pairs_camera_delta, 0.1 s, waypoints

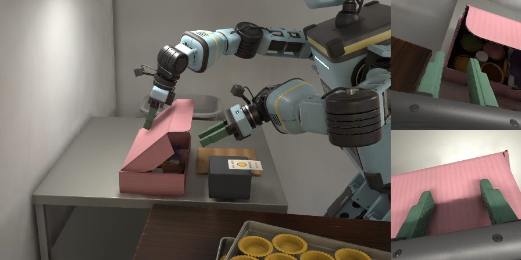R -144 -27 1371, -37 86 34, 3 -35 94, 59. L 23 23 1144, -88 46 11, -6 -35 93, 29. Base. Camera 580, 3 -94 -35

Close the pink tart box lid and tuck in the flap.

R: position x=+2 y=+2 z=+0 rotation rx=+0.1 ry=+0.0 rz=-0.1 | L: position x=+4 y=-18 z=+9 rotation rx=-0.7 ry=+2.1 rz=-1.9 grip=+5 | base forward=+0 left=-1 turn_left=+0.0
